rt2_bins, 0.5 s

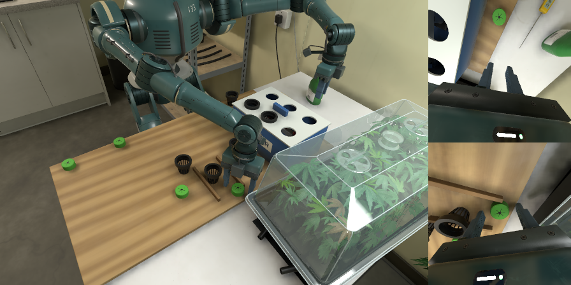R 627 -72 36, 7 -11 -99, 85 52 0, 67. L 517 359 164, -2 1 -100, -28 96 2, 28. Base. Camera 1003 -400 681, -61 39 -68, 53 85 1

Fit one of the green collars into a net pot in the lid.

0 128 128 128 128 128 128 170 128 128 128 128 128 128 191 128 128 128
